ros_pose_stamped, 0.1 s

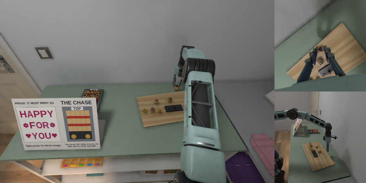R 723 -179 904, 10 -2 -100, -32 -95 -1, 29. Base. Camera 2 133 1567, 71 -2 -71, -3 -100 0
pose: {position: {x: 0.7234, y: -0.1791, z: 0.9037}, orientation: {x: 0.986, y: -0.160, z: 0.050, w: 0.004}}
gripper: {position: 0.0290}
base: {forward: 0.0000, left: 0.0000, turn_left: 0.000}

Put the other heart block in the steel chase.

pose: {position: {x: 0.7232, y: -0.1793, z: 0.9038}, orientation: {x: 0.986, y: -0.161, z: 0.050, w: 0.004}}
gripper: {position: 0.0231}
base: {forward: -0.0004, left: 0.0308, turn_left: -0.002}
